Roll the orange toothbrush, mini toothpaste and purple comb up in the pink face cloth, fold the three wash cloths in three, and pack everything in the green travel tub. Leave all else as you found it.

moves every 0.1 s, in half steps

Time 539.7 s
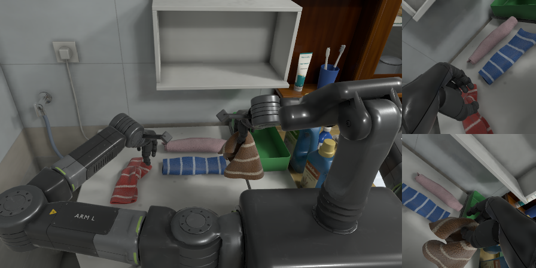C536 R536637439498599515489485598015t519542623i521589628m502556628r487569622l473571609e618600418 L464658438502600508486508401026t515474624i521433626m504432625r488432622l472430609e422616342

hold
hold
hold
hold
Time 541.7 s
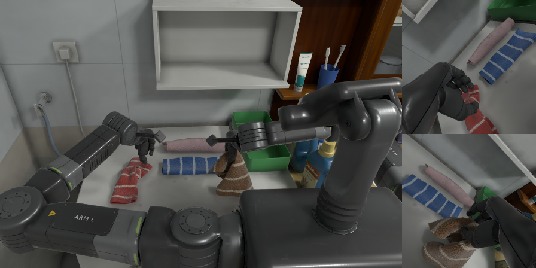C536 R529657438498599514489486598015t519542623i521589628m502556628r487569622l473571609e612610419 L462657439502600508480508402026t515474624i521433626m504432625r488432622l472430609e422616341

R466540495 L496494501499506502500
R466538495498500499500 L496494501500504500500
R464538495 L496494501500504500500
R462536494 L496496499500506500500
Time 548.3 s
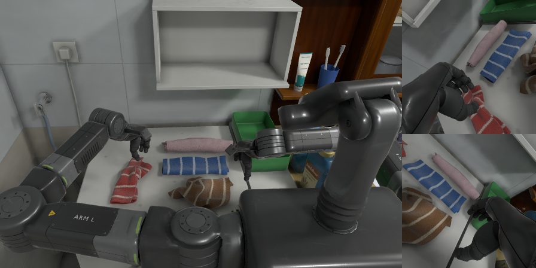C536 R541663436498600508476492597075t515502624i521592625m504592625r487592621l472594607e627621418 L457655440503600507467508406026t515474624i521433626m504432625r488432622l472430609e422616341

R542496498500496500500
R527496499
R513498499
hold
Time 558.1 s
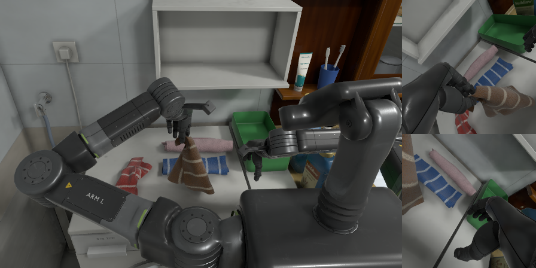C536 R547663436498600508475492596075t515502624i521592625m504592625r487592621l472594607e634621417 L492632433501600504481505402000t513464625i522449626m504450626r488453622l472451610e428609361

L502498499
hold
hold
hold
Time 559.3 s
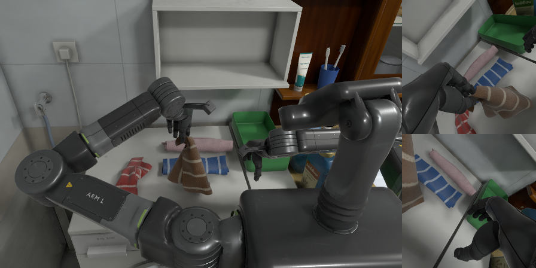C536 R547663436498600508475492596075t515502624i521592625m504592625r487592621l472594607e634621417 L492632433501600504481504402000t513464625i522449626m504450626r488453622l472451610e428609361

hold
hold
hold
hold
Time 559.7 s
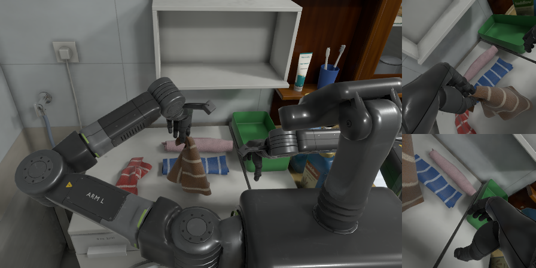C536 R547663436498600508475492596075t515502624i521592625m504592625r487592621l472594607e634621417 L492632433501600504481504402000t513464625i522449626m504450626r488453622l472451610e428609361

hold
hold
hold
hold
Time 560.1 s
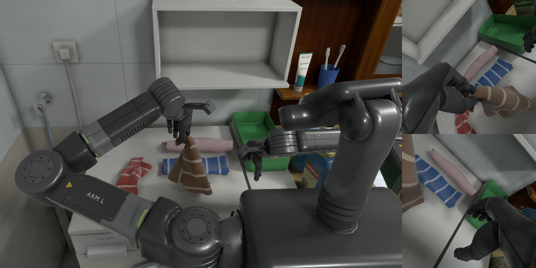C536 R547663436498600508475492596075t515502624i521592625m504592625r487592621l472594607e634621417 L492632433501600504481504402000t513464625i522449626m504450626r488453622l472451610e428609361

hold
hold
hold
hold
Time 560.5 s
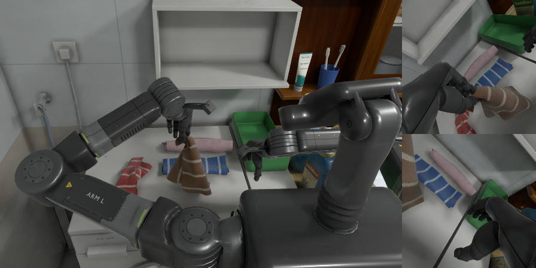C536 R547663436498600508475492596075t515502624i521592625m504592625r487592621l472594607e634621417 L492632433501600504481504402000t513464625i522449626m504450626r488453622l472451610e428609361

hold
hold
hold
hold
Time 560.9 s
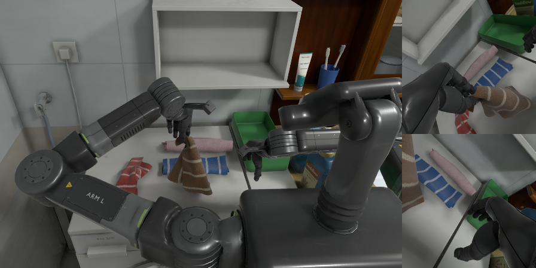C536 R547663436498600508475492596075t515502624i521592625m504592625r487592621l472594607e634621417 L492632433501600504481504402000t513464625i522449626m504450626r488453622l472451610e428609361

hold
L505488497500498500500
L509478498500496500500
L513466499500494500500
L514458502500492500500
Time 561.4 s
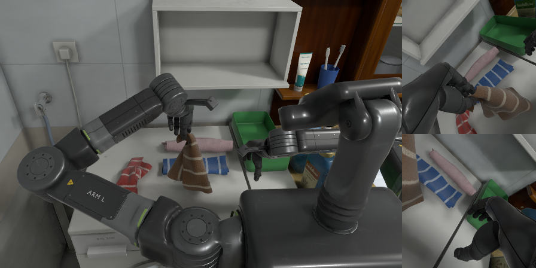C536 R547663436498600508475492596075t515502624i521592625m504592625r487592621l472594607e634621417 L494628433501600504483504402000t513464625i522449626m504450626r488453622l472451610e429608363

L516452502500490500500e515472522
L516450502502492501500
L516452500502492501500
L516452500500492500500
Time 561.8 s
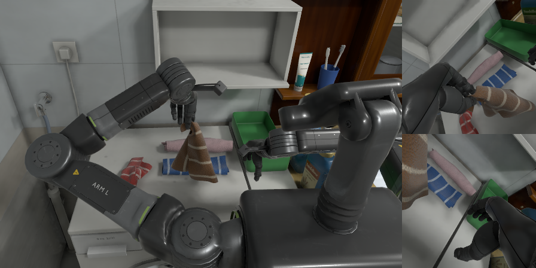C536 R547663436498600508475492596075t515502624i521592625m504592625r487592621l472594607e634621417 L496618434501600505489505401000t513464625i522449626m504450626r488453622l472451610e432602368

L516452500500492500500
L516454502500492500500
L515462500500494500500
L511472499500496500500
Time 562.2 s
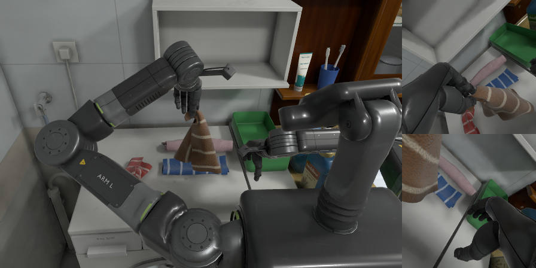C536 R547663436498600508475492596075t515502624i521592625m504592625r487592621l472594607e634621417 L499610434501600505495505400000t513464625i522449626m504450626r488453622l472451610e436597373

L507484498
hold
L502498499
hold
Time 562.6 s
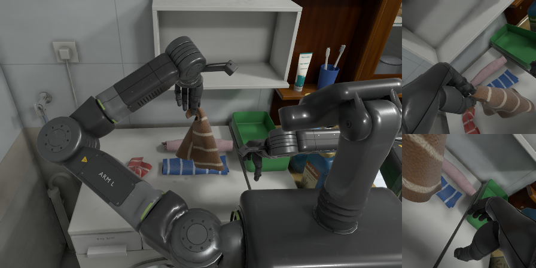C536 R547663436498600508475492596075t515502624i521592625m504592625r487592621l472594607e634621417 L500608434501600505495505400000t513464625i522449626m504450626r488453622l472451610e437596374

hold
hold
hold
hold
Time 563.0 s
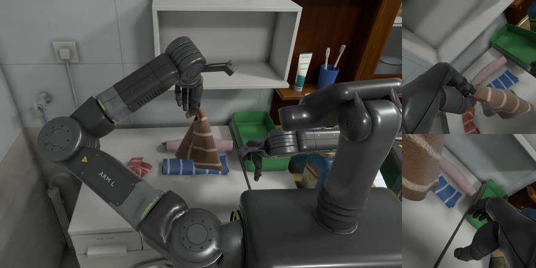C536 R547663436498600508475492596075t515502624i521592625m504592625r487592621l472594607e634621417 L500608434501600505495505400000t513464625i522449626m504450626r488453622l472451610e437596374

L503496497500498500500
hold
L502498499
hold
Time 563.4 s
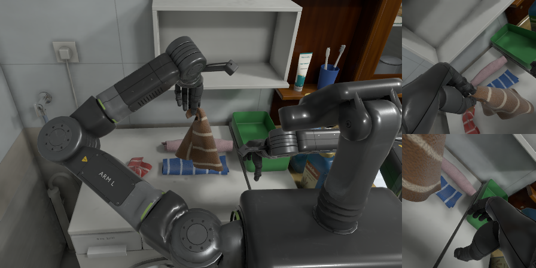C536 R547663436498600508475492596075t515502624i521592625m504592625r487592621l472594607e634621417 L500608434501600505496505400000t513464625i522449626m504450626r488453622l472451610e437596374

hold
hold
hold
hold
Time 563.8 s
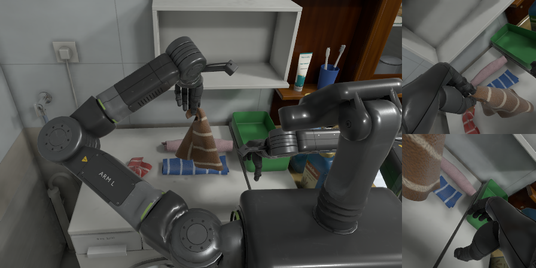C536 R547663436498600508475492596075t515502624i521592625m504592625r487592621l472594607e634621417 L500608434501600505496505400000t513464625i522449626m504450626r488453622l472451610e437596374

hold
hold
hold
hold
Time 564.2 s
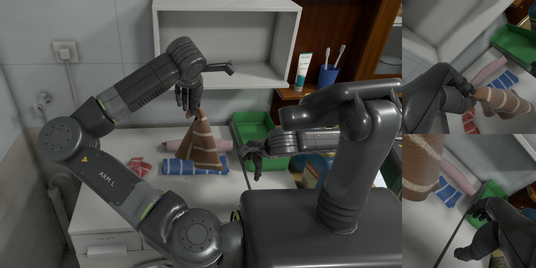C536 R547663436498600508475492596075t515502624i521592625m504592625r487592621l472594607e634621417 L500608434501600505496505400000t513464625i522449626m504450626r488453622l472451610e437596374

hold
hold
hold
hold
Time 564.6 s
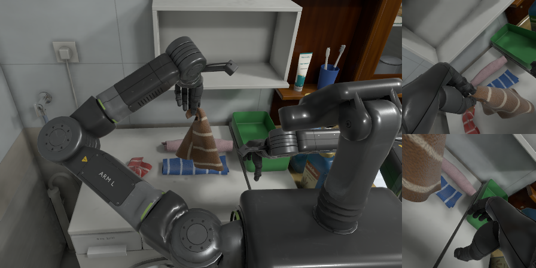C536 R547663436498600508475492596075t515502624i521592625m504592625r487592621l472594607e634621417 L500608434501600505496505400000t513464625i522449626m504450626r488453622l472451610e437596374

hold
hold
hold
hold
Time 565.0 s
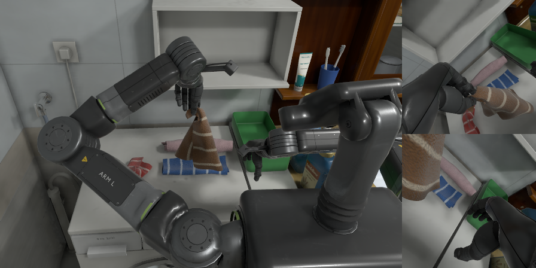C536 R547663436498600508475492596075t515502624i521592625m504592625r487592621l472594607e634621417 L500608434501600505496505400000t513464625i522449626m504450626r488453622l472451610e437596374

hold
hold
hold
hold
hold
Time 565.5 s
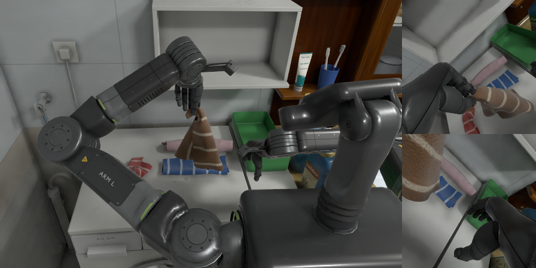C536 R547663436498600508475492596075t515502624i521592625m504592625r487592621l472594607e634621417 L500608434501600505496505400000t513464625i522449626m504450626r488453622l472451610e437596374

hold
hold
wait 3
L501496498501500504500
L501496498500500508500
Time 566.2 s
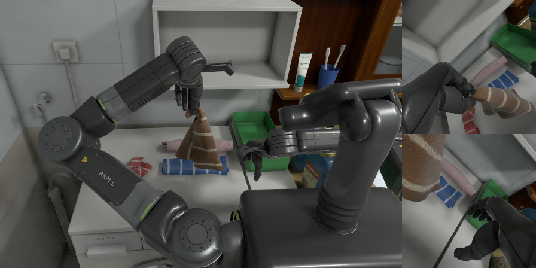C536 R547663436498600508475492596075t515502624i521592625m504592625r487592621l472594607e634621417 L500608434500600505496505400000t513464625i522449626m504450626r488453622l472451610e437596374

L501498498500500515500
L499498498501502519500
L497498495500502523500
L495498495500500525500
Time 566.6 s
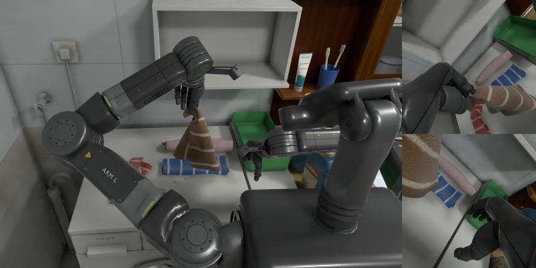C536 R547663436498600508475492596075t515502624i521592625m504592625r487592621l472594607e634621417 L498608434487599505495504400000t513464625i522449626m504450626r488453622l472451610e439594376

L495498497501500527500
L494498498501500527500e513478507
L497498497499500527500e514470504
L497498497499500527500e513466499
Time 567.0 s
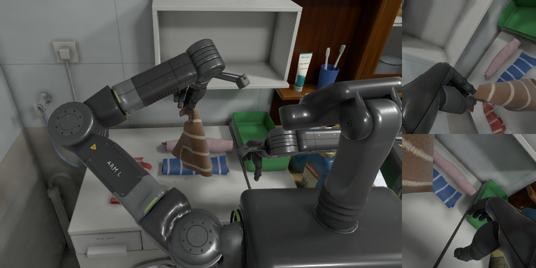C536 R547663436498600508475492596075t515502624i521592625m504592625r487592621l472594607e634621417 L496608434468595505494503400000t513464625i522449626m504450626r488453622l472451610e442589378

L495500497501502527500e514464495
L495498497501502527500e512464493
L495498497499500527500e516462494
L495500497499500527500e518462494
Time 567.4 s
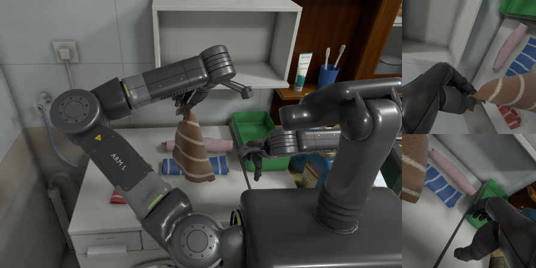C536 R547663436498600508475492596075t515502624i521592625m504592625r487592621l472594607e634621417 L494608434450587505493501400000t513464625i522449626m504450626r488453622l472451610e445582377

L494500498502500525500e516466494
L497500497502502525500e518464492
L497500497500502525500e520464493
L495498497500500523500e520466493
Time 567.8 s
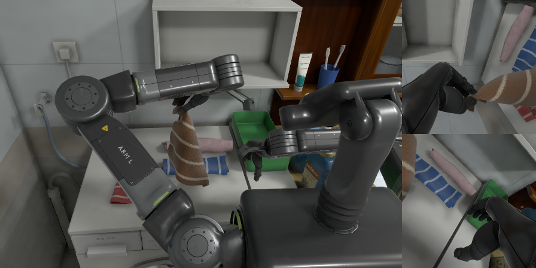C536 R547663436498600508475492596075t515502624i521592625m504592625r487592621l472594607e634621417 L492608434435576506492500400000t513464625i522449626m504450626r488453622l472451610e449574375

L497498497500500516500e517472492
L499498498501500511500
hold
hold
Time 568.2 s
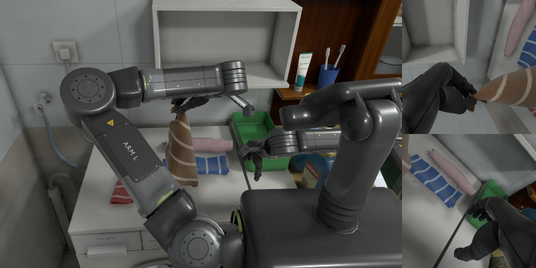C536 R547663436498600508475492596075t515502624i521592625m504592625r487592621l472594607e634621417 L490608434429570506492500400000t513464625i522449626m504450626r488453622l472451610e451570374

hold
hold
hold
L501498496
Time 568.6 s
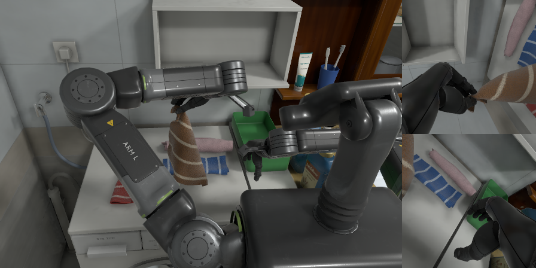C536 R547663436498600508475492596075t515502624i521592625m504592625r487592621l472594607e634621417 L490608434429570506492500400000t513464625i522449626m504450626r488453622l472451610e451570374

hold
hold
hold
hold
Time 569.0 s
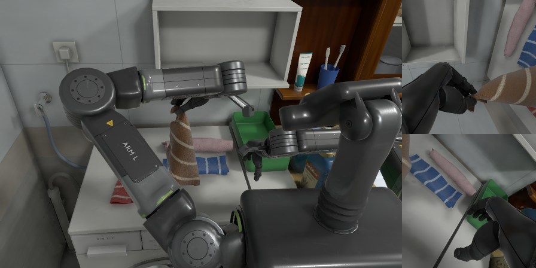C536 R547663436498600508475492596075t515502624i521592625m504592625r487592621l472594607e634621417 L490608434429570506492500400000t513464625i522449626m504450626r488453622l472451610e451570374

hold
hold
hold
hold
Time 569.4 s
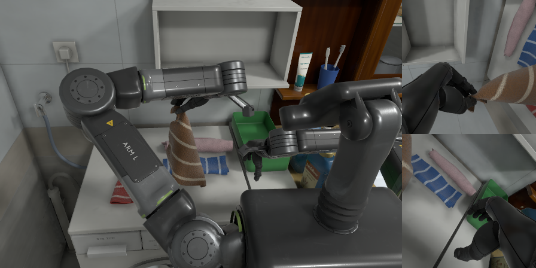C536 R547663436498600508475492596075t515502624i521592625m504592625r487592621l472594607e634621417 L490608434429570506492500400000t513464625i522449626m504450626r488453622l472451610e451570374

hold
hold
hold
hold
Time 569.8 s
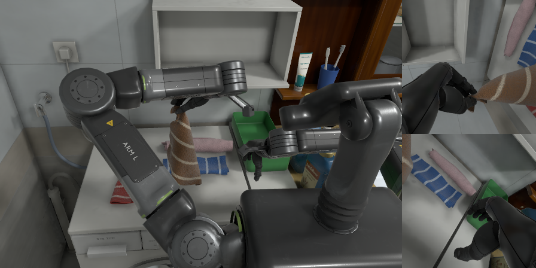C536 R547663436498600508475492596075t515502624i521592625m504592625r487592621l472594607e634621417 L490608434429570506492500400000t513464625i522449626m504450626r488453622l472451610e451570374

hold
hold
hold
hold
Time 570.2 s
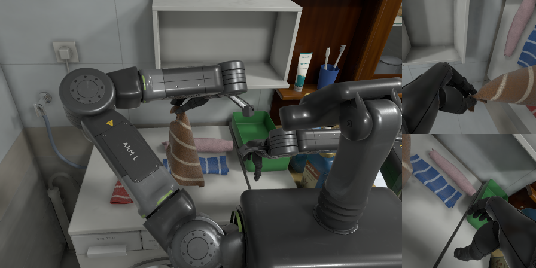C536 R547663436498600508475492596075t515502624i521592625m504592625r487592621l472594607e634621417 L490608434429570506492500400000t513464625i522449626m504450626r488453622l472451610e451570374

hold
hold
hold
hold
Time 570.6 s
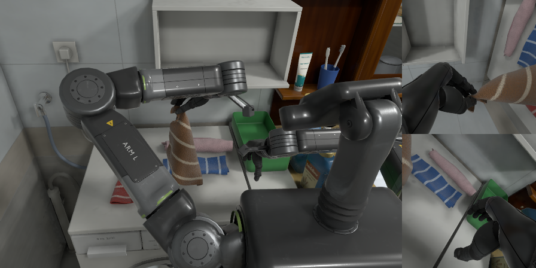C536 R547663436498600508475492596075t515502624i521592625m504592625r487592621l472594607e634621417 L490608434429570506492500400000t513464625i522449626m504450626r488453622l472451610e451570374

hold
hold
hold
hold
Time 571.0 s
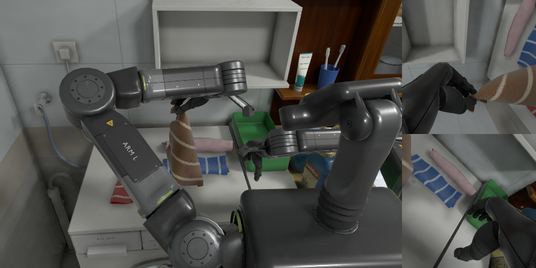C536 R547663436498600508475492596075t515502624i521592625m504592625r487592621l472594607e634621417 L490608434429570506492500400000t513464625i522449626m504450626r488453622l472451610e451570374

hold
hold
hold
hold
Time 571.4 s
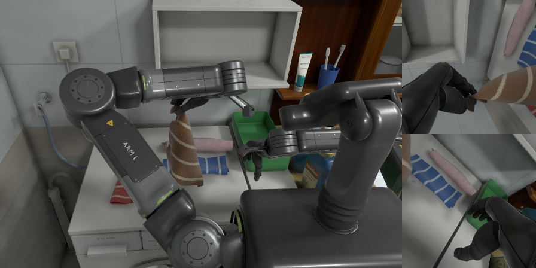C536 R547663436498600508475492596075t515502624i521592625m504592625r487592621l472594607e634621417 L490608434429570506492500400000t513464625i522449626m504450626r488453622l472451610e451570374

hold
hold
hold
hold
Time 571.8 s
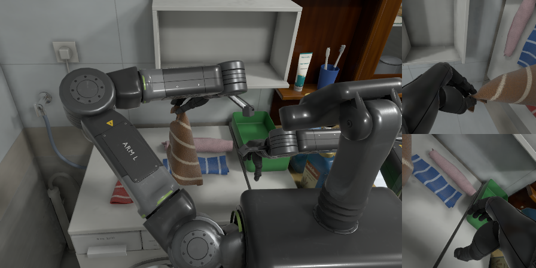C536 R547663436498600508475492596075t515502624i521592625m504592625r487592621l472594607e634621417 L490608434429570506492500400000t513464625i522449626m504450626r488453622l472451610e451570374

hold
hold
hold
hold
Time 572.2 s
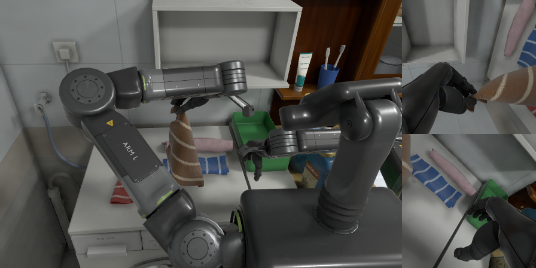C536 R547663436498600508475492596075t515502624i521592625m504592625r487592621l472594607e634621417 L490608434429570506492500400000t513464625i522449626m504450626r488453622l472451610e451570374

hold
hold
hold
hold
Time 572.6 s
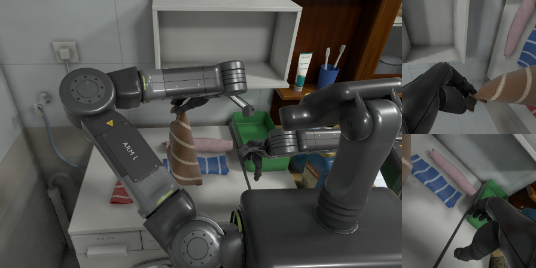C536 R547663436498600508475492596075t515502624i521592625m504592625r487592621l472594607e634621417 L490608434429570506492500400000t513464625i522449626m504450626r488453622l472451610e451570374

hold
hold
hold
hold
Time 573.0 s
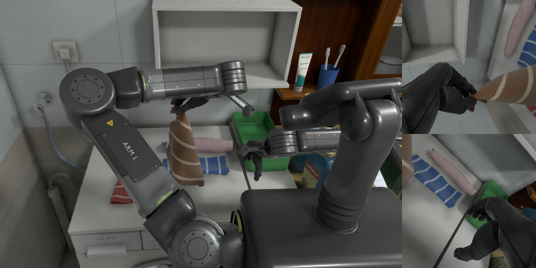C536 R547663436498600508475492596075t515502624i521592625m504592625r487592621l472594607e634621417 L490608434429570506492500400000t513464625i522449626m504450626r488453622l472451610e451570374

hold
hold
hold
hold
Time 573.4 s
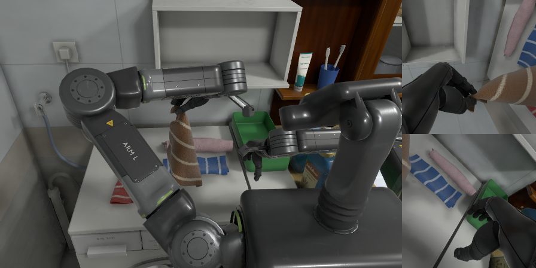C536 R547663436498600508475492596075t515502624i521592625m504592625r487592621l472594607e634621417 L490608434429570506492500400000t513464625i522449626m504450626r488453622l472451610e451570374

hold
hold
hold
hold
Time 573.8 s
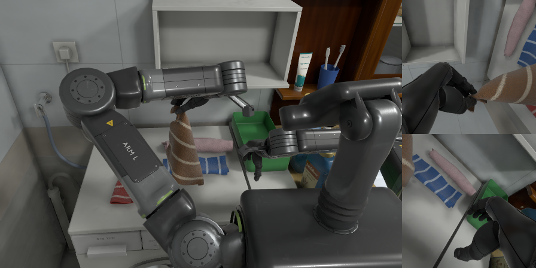C536 R547663436498600508475492596075t515502624i521592625m504592625r487592621l472594607e634621417 L490608434429570506492500400000t513464625i522449626m504450626r488453622l472451610e451570374

hold
hold
hold
hold
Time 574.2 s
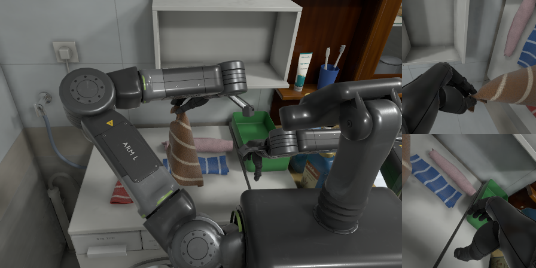C536 R547663436498600508475492596075t515502624i521592625m504592625r487592621l472594607e634621417 L490608434429570506492500400000t513464625i522449626m504450626r488453622l472451610e451570374

hold
hold
hold
hold
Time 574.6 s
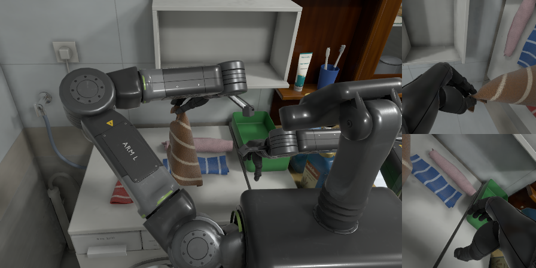C536 R547663436498600508475492596075t515502624i521592625m504592625r487592621l472594607e634621417 L490608434429570506492500400000t513464625i522449626m504450626r488453622l472451610e451570374

hold
hold
hold
hold
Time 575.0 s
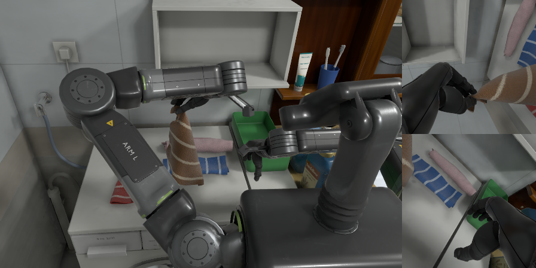C536 R547663436498600508475492596075t515502624i521592625m504592625r487592621l472594607e634621417 L490608434429570506492500400000t513464625i522449626m504450626r488453622l472451610e451570374

hold
hold
hold
hold
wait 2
